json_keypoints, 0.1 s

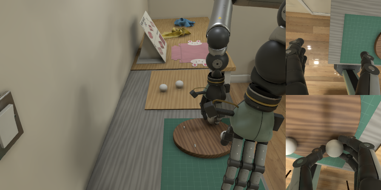R 457 -103 50, 1 0 -100, 37 -93 0, 35, tips 0 -25 145, 23 20 145, 0 28 146, -23 18 145. L 485 346 221, 26 -1 -97, 0 -100 1, 126, tips 0 76 145, 23 -74 147, 0 -74 147, -23 -74 147. Base. Camera 599 802 617, 12 -88 -45, -99 -10 -7
{"right": {"points": [456.2, -103.3, 169.8, 446.6, -77.1, 49.8, 467.4, -128.5, 49.8], "thumb": [0.0, -24.9, 144.9], "index": [23.0, 19.5, 145.4], "middle": [0.0, 28.3, 146.5], "ring": [-23.0, 18.3, 145.5]}, "left": {"points": [453.6, 347.2, 336.8, 484.5, 272.8, 221.7, 485.1, 418.9, 220.2], "thumb": [0.0, 75.7, 144.9], "index": [23.0, -74.0, 146.6], "middle": [0.0, -74.0, 146.6], "ring": [-23.0, -74.0, 146.6]}, "base": [0.0, 0.0, 0.000]}

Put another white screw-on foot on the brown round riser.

{"right": {"points": [458.1, -102.6, 169.1, 461.9, -82.3, 49.2, 456.2, -122.3, 49.0], "thumb": [0.0, -18.2, 142.9], "index": [23.0, 19.4, 145.4], "middle": [0.0, 16.9, 143.9]}, "left": {"points": [453.8, 346.9, 336.9, 484.7, 272.6, 221.7, 485.3, 418.7, 220.4]}, "base": [-0.1, -0.1, 0.000]}
